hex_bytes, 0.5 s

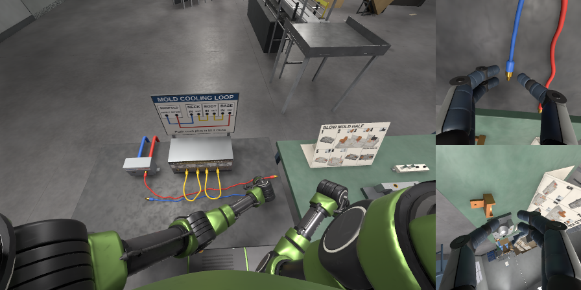R 549 768 205, 56 75 37, -16 -34 93, 30, tips 0 -24 145, 12 23 147, -12 23 147. L 225 919 297, 9 100 -3, -3 3 100, 30, tips 0 24 145, 12 -23 146, -12 -23 147. Base. Camera 977, 0 82 57, 100 0 0

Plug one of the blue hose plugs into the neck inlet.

800800800800800800C3780080080080080080080080080081581C9AB80880481AC1D800800800800800800800800800800800800
